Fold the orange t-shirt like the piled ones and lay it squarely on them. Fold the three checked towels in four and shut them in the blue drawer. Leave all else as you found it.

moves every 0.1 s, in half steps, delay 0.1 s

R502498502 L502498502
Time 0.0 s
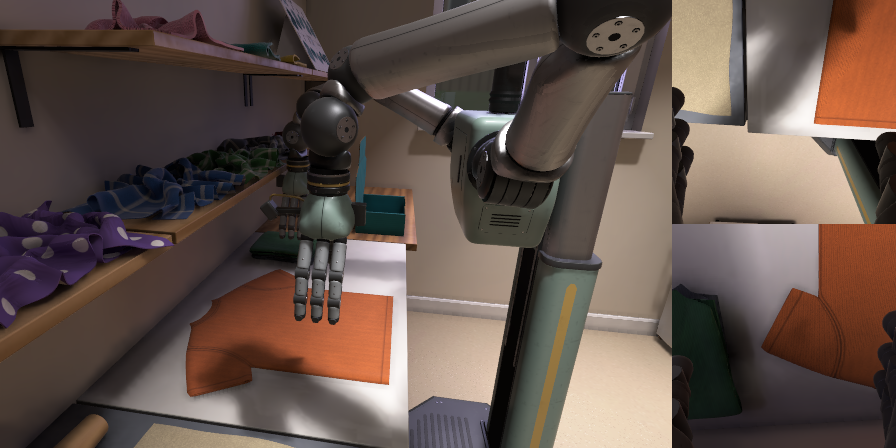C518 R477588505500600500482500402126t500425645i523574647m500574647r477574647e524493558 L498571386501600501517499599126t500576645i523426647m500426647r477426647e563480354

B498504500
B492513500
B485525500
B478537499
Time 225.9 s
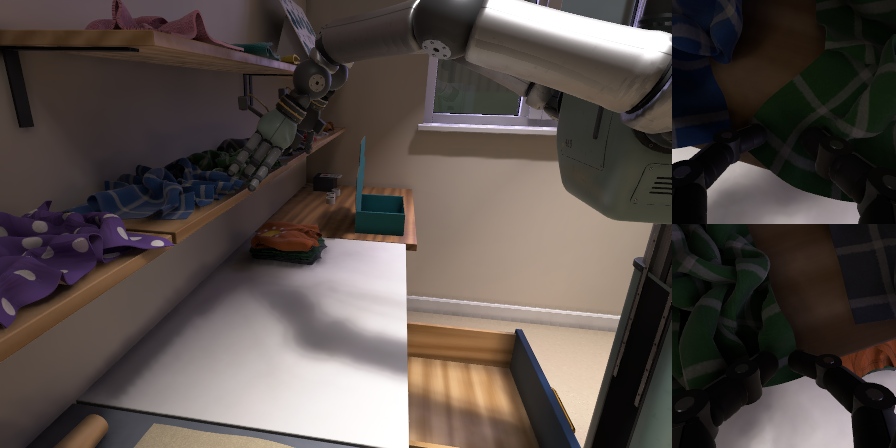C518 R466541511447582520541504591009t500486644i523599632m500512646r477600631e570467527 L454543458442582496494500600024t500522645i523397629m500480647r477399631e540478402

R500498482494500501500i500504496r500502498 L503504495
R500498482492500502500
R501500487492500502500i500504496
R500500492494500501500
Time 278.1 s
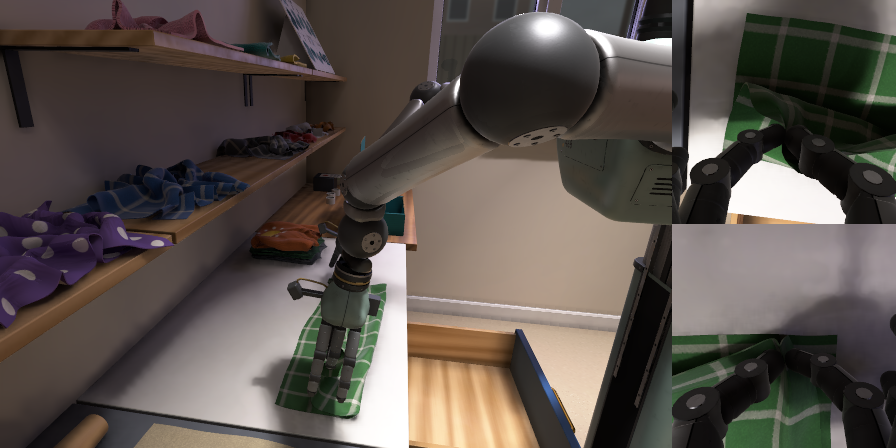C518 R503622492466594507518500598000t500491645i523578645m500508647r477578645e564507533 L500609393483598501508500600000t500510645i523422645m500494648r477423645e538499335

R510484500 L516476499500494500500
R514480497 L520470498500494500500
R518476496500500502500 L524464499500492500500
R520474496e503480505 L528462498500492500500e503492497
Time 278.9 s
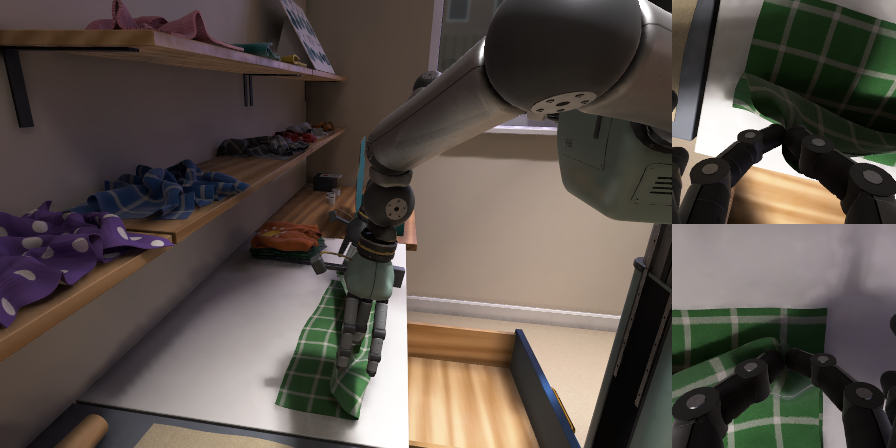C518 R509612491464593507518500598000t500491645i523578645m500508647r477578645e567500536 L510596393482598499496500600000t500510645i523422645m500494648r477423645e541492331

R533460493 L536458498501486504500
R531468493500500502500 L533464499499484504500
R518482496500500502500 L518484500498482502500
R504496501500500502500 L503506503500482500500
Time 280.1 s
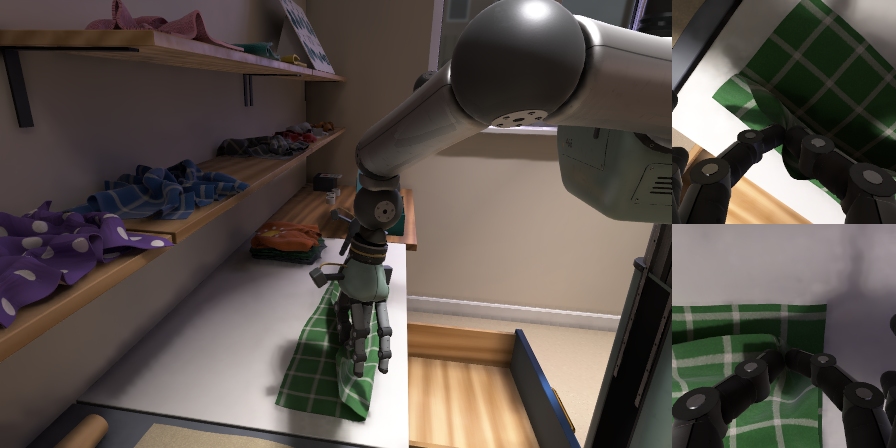C518 R509613491464593507518500598000t500491645i523578645m500508647r477578645e567500537 L506601395484598492455500589000t500510645i523422645m500494648r477423645e537496339

R482524504500500498500 L467526509503482497500
R482522504 L467526509505482495500
R484522503500500498500 L471524506505482495500
R486520503 L475520506503484497500
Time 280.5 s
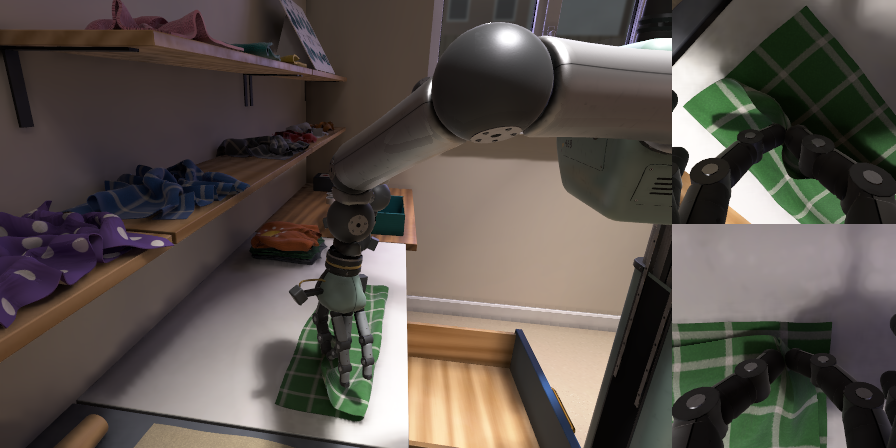C518 R505619492465594507518500598000t500491645i523578645m500508647r477578645e565504534 L499608397489599492443500582000t500510645i523422645m500494648r477423645e535500344

R490516502 L480516504502488498500
R494510501 L487510505502492498500
R498504502 L495504503
hold
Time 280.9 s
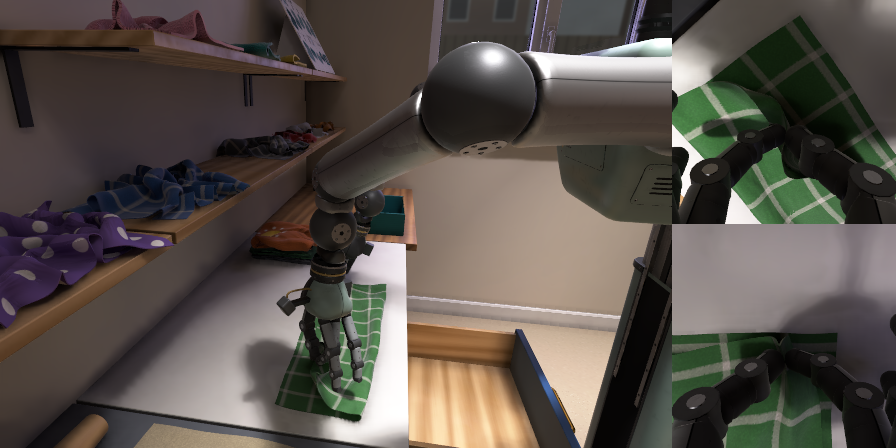C518 R502622492466594507518500598000t500491645i523578645m500508647r477578645e564507533 L494611398492599493436500577000t500510645i523422645m500494648r477423645e533503348

hold
hold
hold
R502500500 L495498497500496500500
R502502500 L490498494502492500500
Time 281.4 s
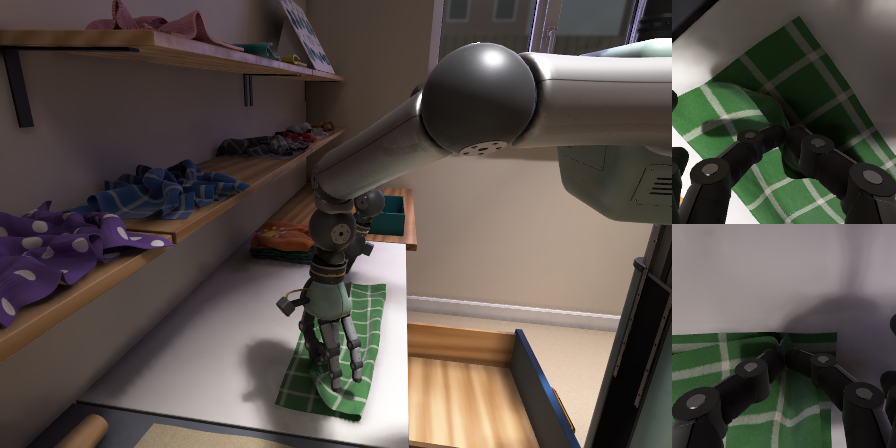C518 R502622492466594507518500598000t500491645i523578645m500508647r477578645e564507533 L494611398492599493436500577000t500510645i523422645m500494648r477423645e533503348

R502502500 L490498494503492497500
R502502502 L490498494502492498500
R502502502 L490498494502492498500
R502502502 L491498496502494498500
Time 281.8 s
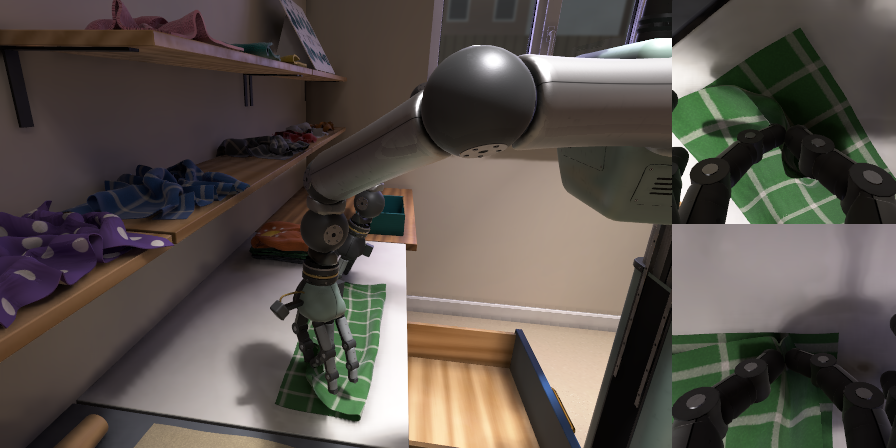C518 R502623492466594507518500598000t500491645i523578645m500508647r477578645e564507532 L492611397494600494432500573000t500510645i523422645m500494648r477423645e533504348

L495498497502496500500
hold
hold
hold
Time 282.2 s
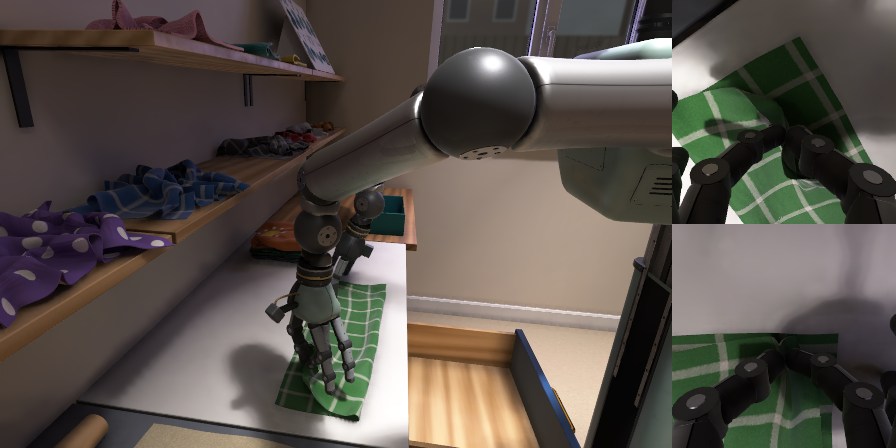C518 R502623493466594507518500598000t500491645i523578645m500508647r477578645e564508532 L490611396495600495429500571000t500510645i523422645m500494648r477423645e533504348

hold
R502500502t500532479m500453462 L497498497t500483492m500528484r500499500
R503498503t500521487i500507497m500465476r500506497 L492496493t500491495i500494497m500517490r500493497
R503498505t500499497i500517491m500493494r500514492 L486496491t500506499i500486492m500496497r500484491
R503498505t500483500i500519489m500516499r500518489 L483496489t500517500i500481489m500481498r500481489
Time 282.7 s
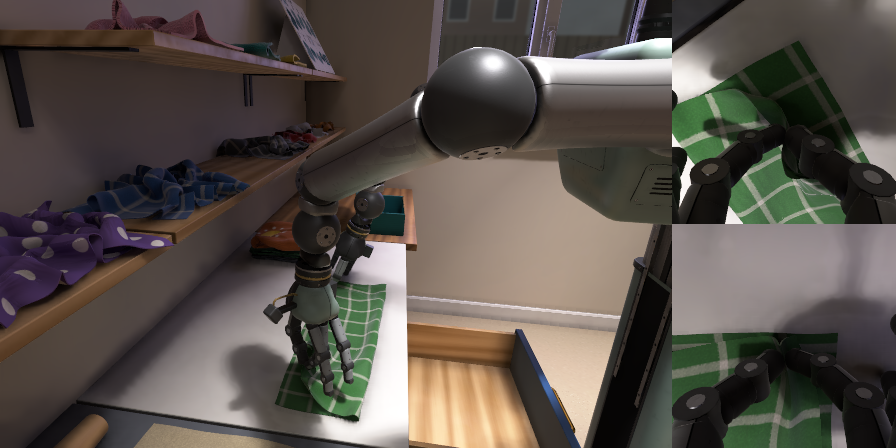C518 R503623493466594507518500598000t500491645i523579644m500508647r477579645e564508533 L489611395495600495430500571000t500510645i523421644m500494648r477421644e533504348

R503498505t500480501i500515490m500520500r500516489 L481496488t500519500i500485490m500479499r500484489
R501498506t500481501i500509493m500521501r500512491 L481496488i500489492r500489491
R501498506t500491501i500506495m500509501e506514507 L483496489t500507500i500493494m500492500r500495496
R503498505t500497500r500504497e509518512 L486496491i500495496m500498500
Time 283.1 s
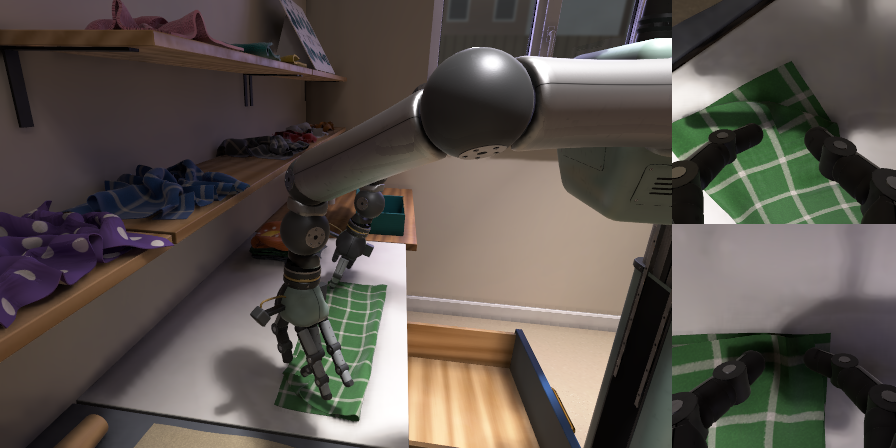C518 R503623494466594507518500598032t500475645i523599633m500524646r477598632e565508534 L485610393495600496429500571032t500526645i523402633m500475647r477402633e533504348

R504500507e506512509 L488498492
R503498505e500500500 L493498495
R503498505
R503498505
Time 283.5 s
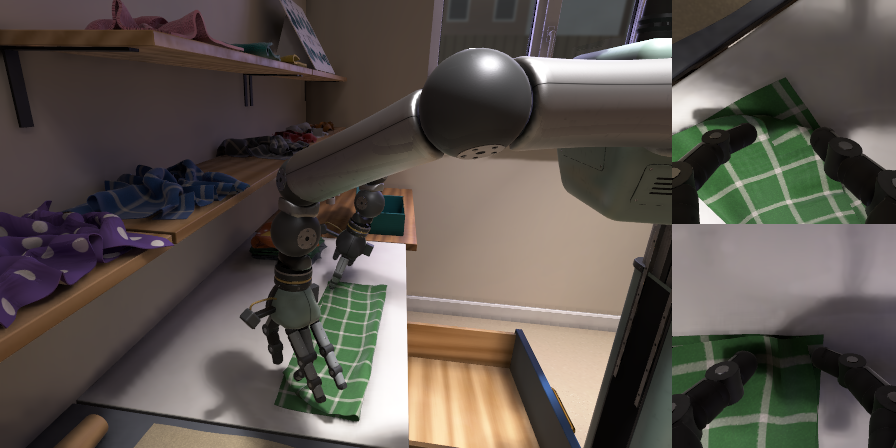C518 R503623496466594507518500598038t500472645i523602630m500527647r477603629e566509536 L482610391495600496429499571037t500528645i523397629m500473647r477398630e533504349

R504498507
hold
R501498504
hold
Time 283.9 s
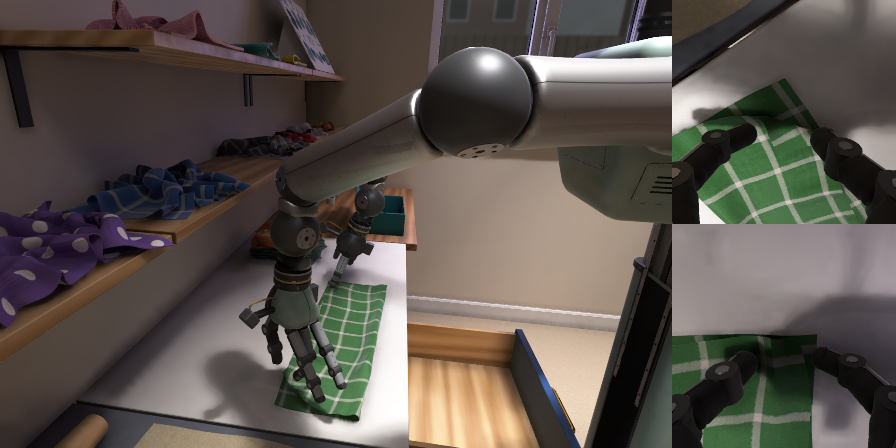C518 R503623497466594507518500598038t500472645i523602630m500527647r477603629e567509536 L482610391495600496429499571037t500528645i523397629m500473647r477398629e533504349

hold
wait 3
Lt500507502i500504503m500493502r500504503
Lt500523505i500513510m500478504r500513509
Lt500538502i500522514m500468502r500521513
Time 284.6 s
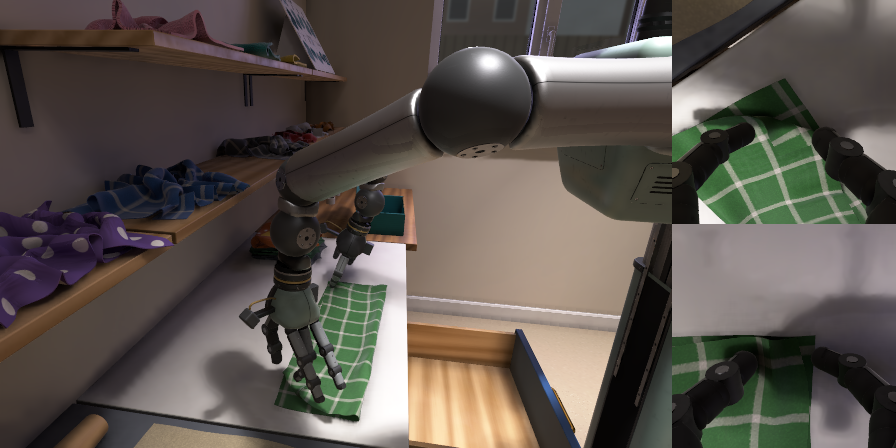C518 R503623497466594507518500598038t500472645i523602630m500527647r477603629e567509536 L482610391495600496429499571044t500531646i523400631m500469648r477400632e533504349

Lt500537499i500524514m500462498r500523513
Lt500529495m500473496
Lm500484497
Lt500509497m500494498
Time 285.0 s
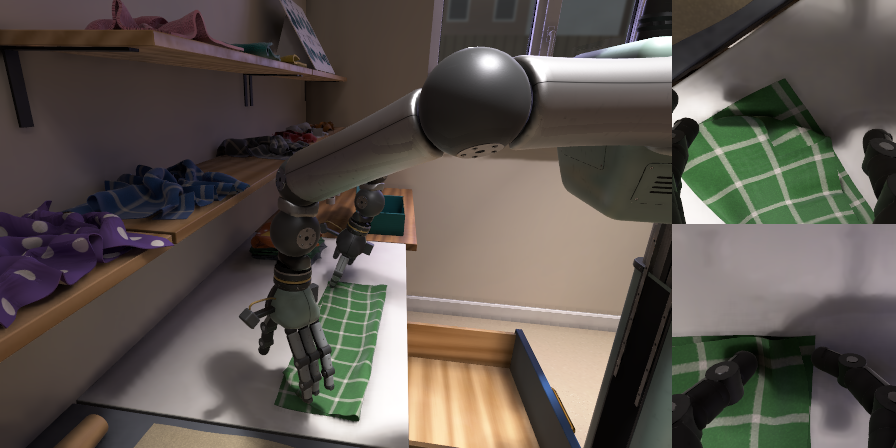C518 R503623497466594507518500598038t500472645i523602630m500527647r477603629e567509536 L482610391495600496429499571123t500570647i523424646m500430648r477424645e533504349

Lt500504499
Lt500500499i500503500m500501499r500503500
R502494500 L506496507500504500500t500495500i500506500m500505500r500506501
R504490499 L509492514500508500500t500492500i500508500m500508500r500509500
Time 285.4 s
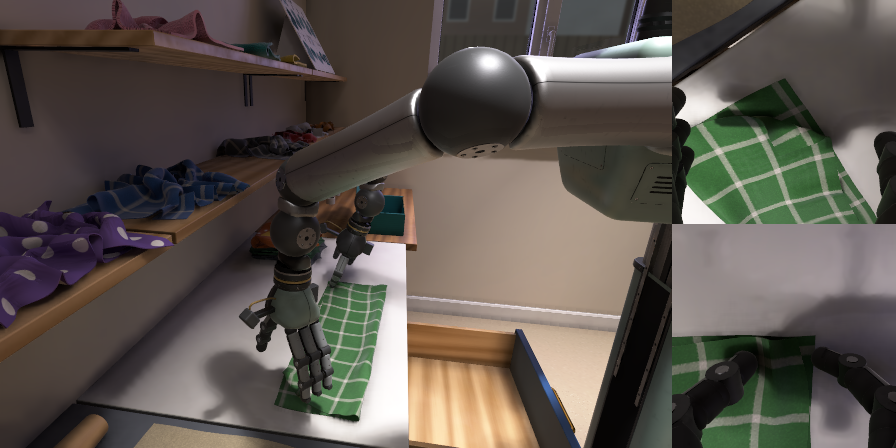C518 R503623497466594507518500598038t500472645i523602630m500527647r477603629e567509536 L482610391495600496430499571126t500574645i523428647m500427646r477428646e533504349

R504484501 L511488524500514500500t500490500i500509500m500510500r500510500
R503480503500500502500 L515484530500518498500t500490500i500510500m500510500r500510500
R505478505 L518484535500520498500t500492500i500510500m500510500r500510500
R507476505500500502500 L519486539500522500500t500494500i500511500m500510500r500510500
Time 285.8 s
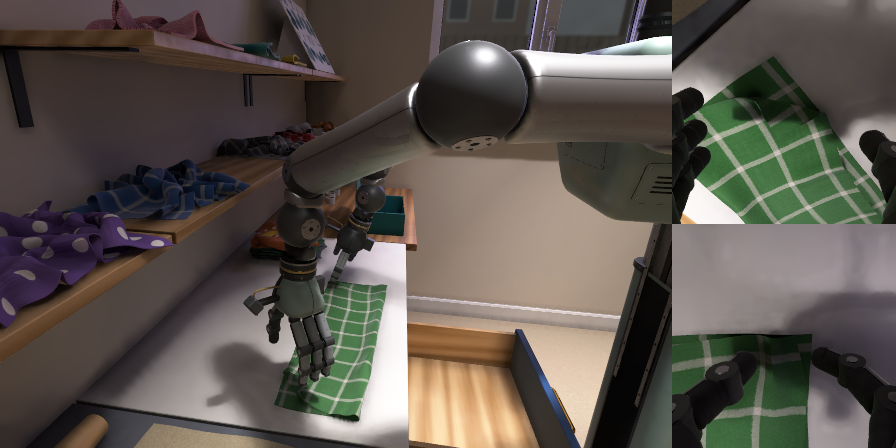C518 R503620497465594507518500598038t500472645i523602630m500527647r477603629e568507537 L484608397495600496438500579105t500562646i523440647m500440647r477440647e533502351

R505472505501500504500 L521488540500522500500t500494499i500511500m500511500r500511500
R508472507 L521488540502522500500t500494499i500511500m500511500r500511500
R508474508500500502500 L521492540502522498500t500493500i500511500m500512500r500511500
R508472507501500504500 L522496542500524498500t500492500i500511500m500512500r500511500
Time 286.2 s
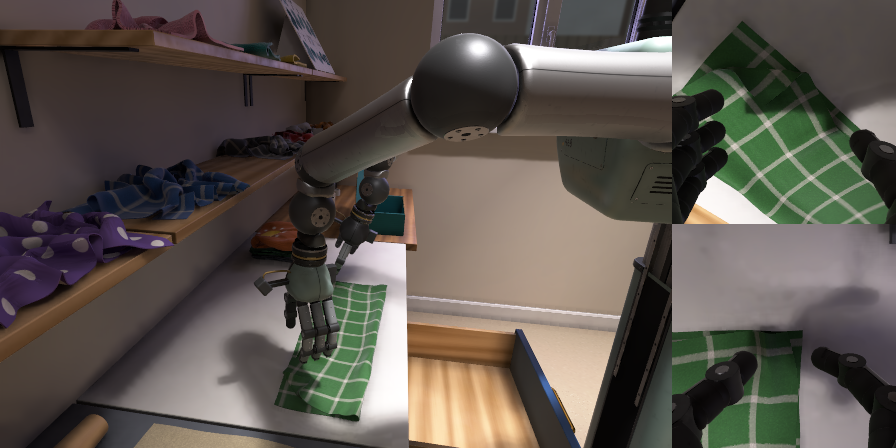C518 R505615499464593507518500598038t500472645i523602630m500527647r477603629e569504540 L488606405495600497452500588085t500556645i523453647m500453647r477453647e532501354

R508470510501500504500 L524498542500524498500t500491500i500511500m500512500r500512500
R511470512501500504500 L524498542502524498500t500490500i500511500m500511500r500512500
R515470513501500504500 L524498542502522500500t500490500i500505500m500505500r500505500
R518470515501500504500 L524500544502522500500t500490500i500505500m500505500r500505500
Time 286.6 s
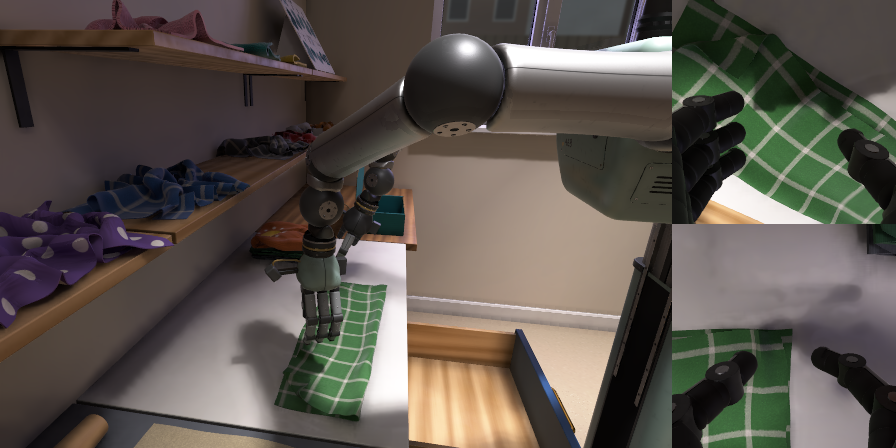C518 R506608501461592507518500598038t500472645i523602630m500527647r477603629e572500544 L492606415496600498469500595062t500546645i523466647m500466647r477467647e531500360

R516468515501500504500 L526500543500522498500t500490500i500504500m500504500r500504500
R516466517501500504500 L526500543500524498500t500490500
R520468516501500504500 L523502540502524498500t500496499i500503499m500503499r500503499
R520466516501500504500 L522502536502522498500t500487497i500509498m500508498r500508498
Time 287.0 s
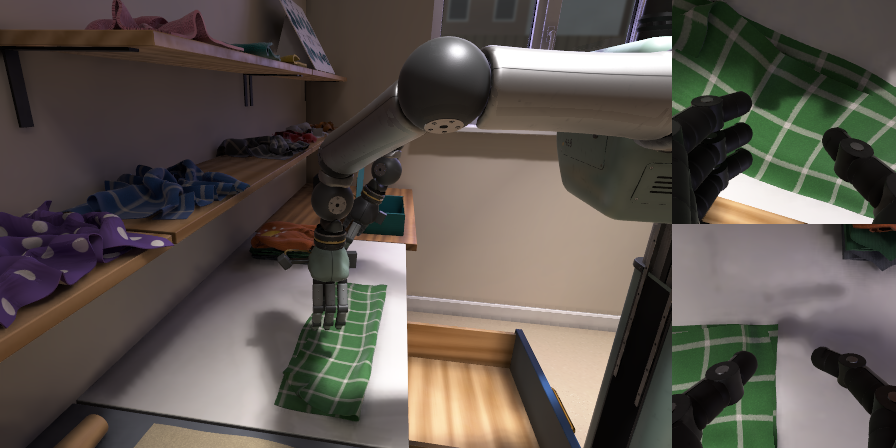C518 R509602505458590508518500598038t500472645i523602630m500527647r477603629e577497549 L497606425497600499486500599047t500536645i523470647m500470647r477471647e530500366

R520466516501500506500 L521502532500522498500t500497500i500501500m500501500r500500499
R520464516501500506500 L521502530500520498500t500496499i500501500m500501500r500501500
R522464516501500506500 L519506531500518500500t500501501i500497501m500496501r500496501e501502533
R521460514501500506500 L518512527500518500500e501502531
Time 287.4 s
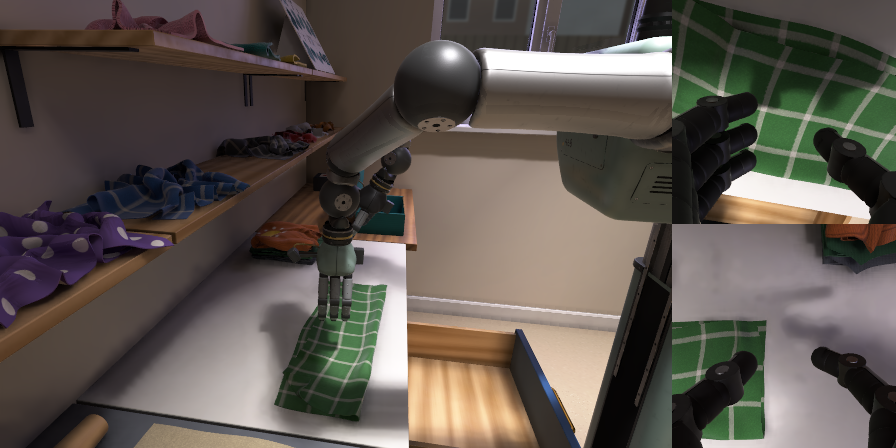C518 R514594508454589508518500598038t500472645i523602630m500527647r477603629e584493554 L502607432499600500502500600039t500530644i523473646m500474646r477473646e530500372

R524460515501500506500 L518518525502518498500i500498500
R525460513501500506500 L517522521502516498500m500499500
R525462511501500506500 L514524519500514500500
R523464511501500506500 L514524515500514500500
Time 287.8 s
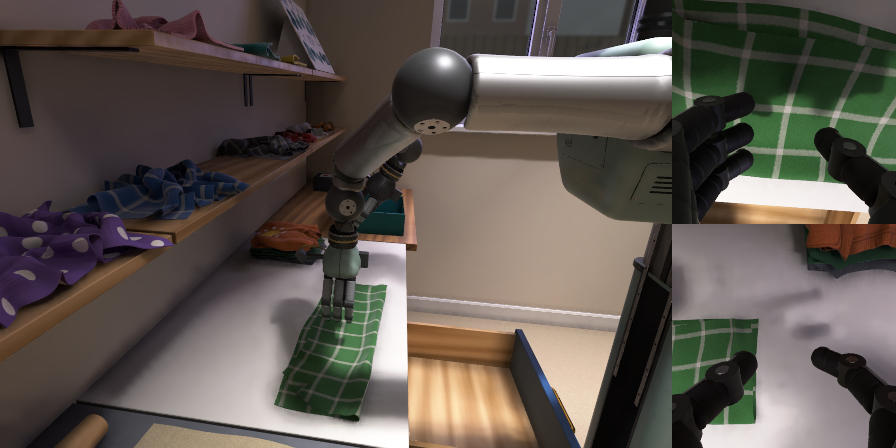C518 R519586512450586509518500598038t500472645i523602630m500527647r477603629e591490559 L505611438500600500515500599042t500531645i523471647m500471647r477471647e530501378

R516472509501500504500 L510518510500510500500
R513480505502500502500 L507512505500506500500
R508488500 L505506503500504500500
hold
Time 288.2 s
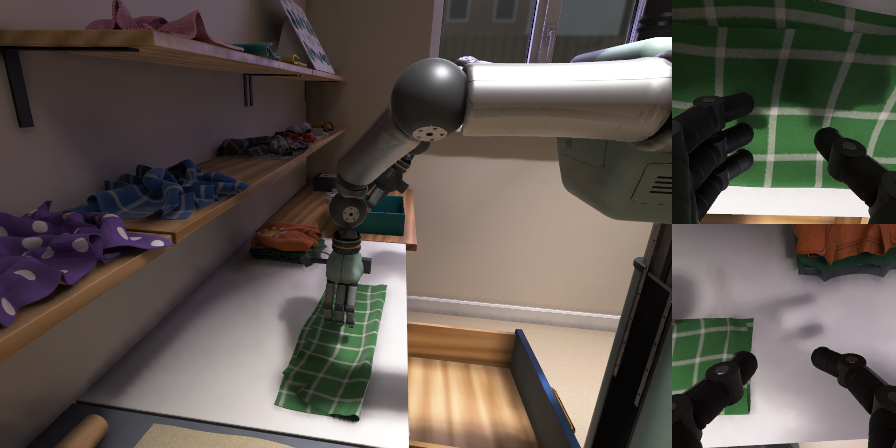C518 R522581514448585510518500598038t500472645i523602630m500527647r477603629e597488563 L506615440500600500522501598042t500531645i523471646m500471647r477471647e531504382

R502498498
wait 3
R501498496 L501498496
Re495496497
R501498496
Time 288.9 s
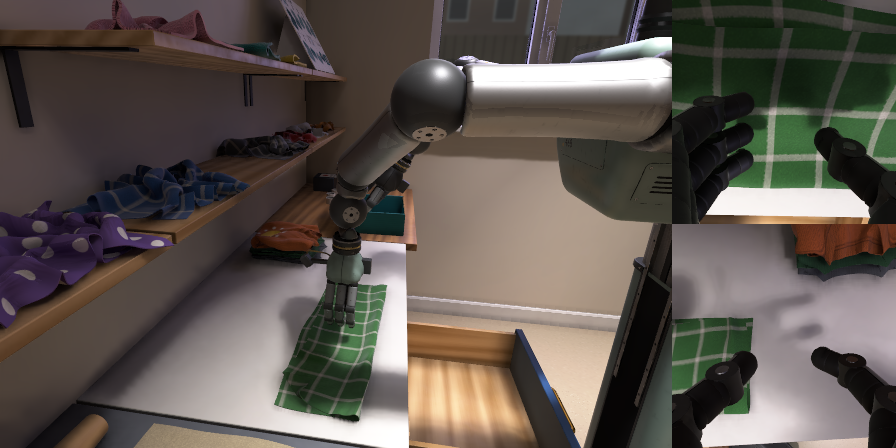C518 R522581514448585510518500598038t500472645i523602630m500527647r477603629e597488563 L506615440500600500522500598042t500531645i523471646m500471647r477471647e531504382

L502498498
hold
hold
L502502498
L501506496
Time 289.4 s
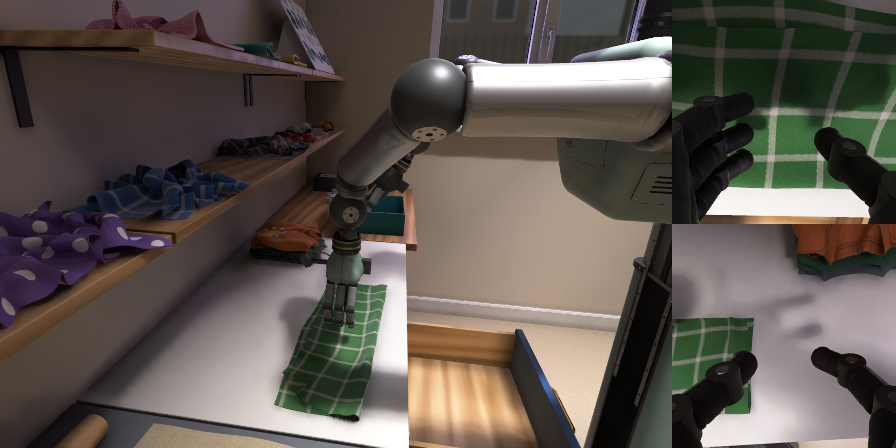C518 R522581514448585510518500598038t500472645i523602630m500527647r477603629e597488562 L506615440500600500522500598042t500531645i523471646m500471647r477471647e531504382

L503512495
L503514493
L503518495
L501518496
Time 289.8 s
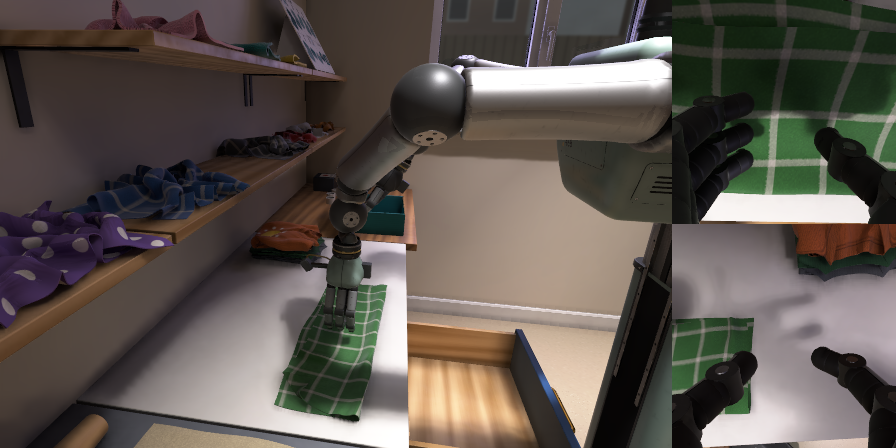C518 R522581514448585510518500598038t500472645i523602630m500527647r477603629e597488562 L507618440500600500522500598042t500531645i523471646m500471647r477471647e531506382

L501518496
L502516498
L502514498
L502508498
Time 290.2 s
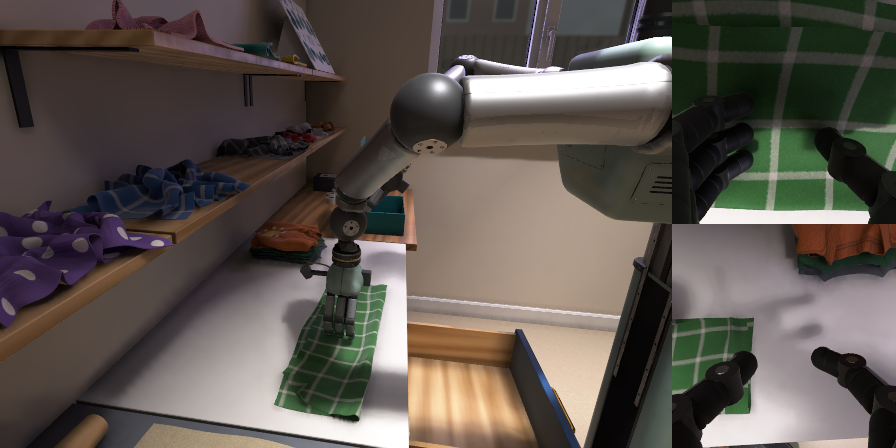C518 R522581514448585510518500598038t500472645i523602630m500527647r477603629e597488562 L507622439500600500522501598042t500531645i523471646m500471647r477471647e531508383

L502502498
hold
hold
L502502498t500496500i500503500m500503500r500503500
Lt500495500i500505500m500505500r500505500
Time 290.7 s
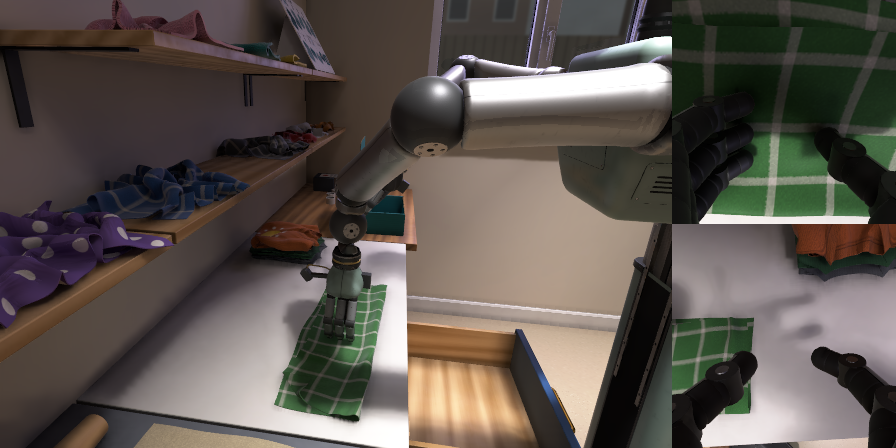C518 R522581514448585510518500598038t500472645i523602630m500527647r477603629e597488562 L507623439500600500522500598042t500531645i523471646m500471646r477471646e531509383

L502504498t500495500
Lt500495500i500505500m500505500r500505500
Lt500495500i500505500m500505500r500504500
Lt500495500i500505500m500505500r500504500
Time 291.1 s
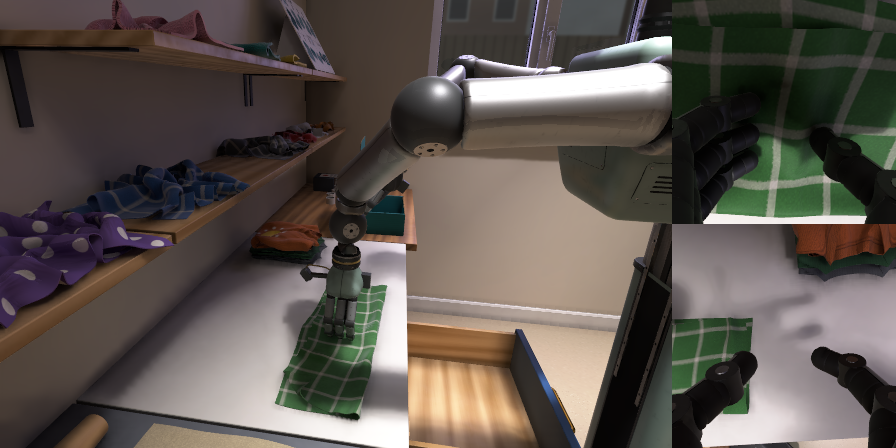C518 R522581514448585510518500598038t500472645i523602630m500527647r477603629e597488562 L506623439500600500522500598033t500527645i523476646m500476646r477475646e531509383

Lt500495500i500505500m500505500r500504500
Lt500495500i500505500m500505500r500504500
Lt500495500i500505500m500505500r500504500
Lt500495500i500505500m500505500r500504500
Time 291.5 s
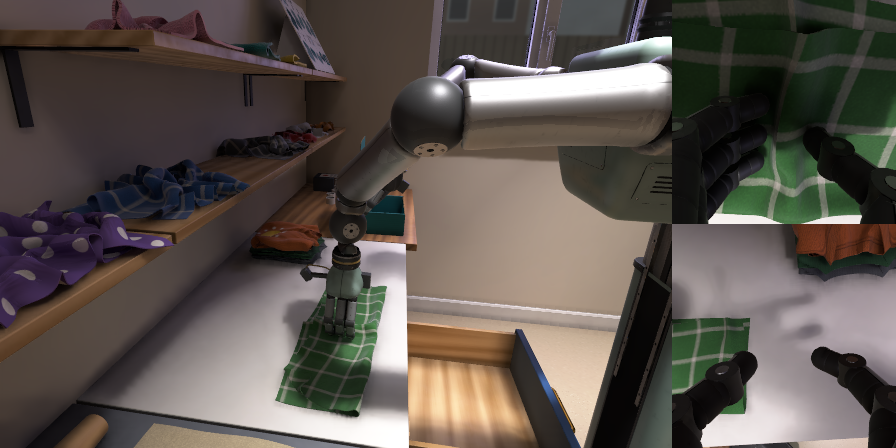C518 R522581514448585510518500598038t500472645i523602630m500527647r477603629e597488562 L506623439500600500522500598023t500522645i523482646m500481646r477480646e531509383

Lt500495500i500505500m500505500r500504500
Lt500495500i500505500m500505500r500504500
Lt500496500i500505500m500505500r500504500
Lt500496500i500505500m500505500
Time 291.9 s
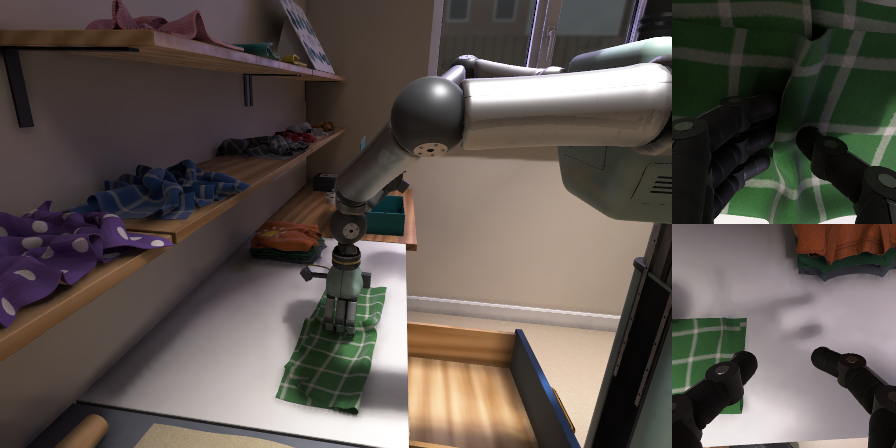C518 R522581514448585510518500598038t500472645i523602630m500527647r477603629e597488562 L506623439500600500522500598013t500517645i523487646m500486646r477484646e531509383

Lt500496500i500505500m500505500r500504501
Lt500498500i500505500m500506500
Lt500500499i500505500m500501500r500504501
Li500505500m500501499r500505500
